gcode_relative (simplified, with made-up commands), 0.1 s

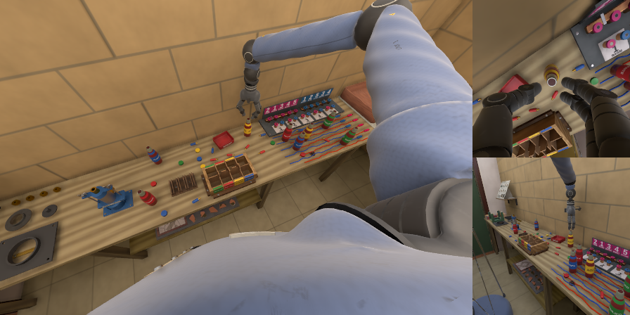R 856 -295 1012, 0 0 -100, -47 -88 0, 35, tips 0 -30 177, 15 28 178, -15 28 178. Base. Head -15 57. Camera 127 -25 1728, 52 -14 -84, -26 -97 0

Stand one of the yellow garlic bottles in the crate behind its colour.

G91 G1 X0.2 Y0.1 Z-4.3
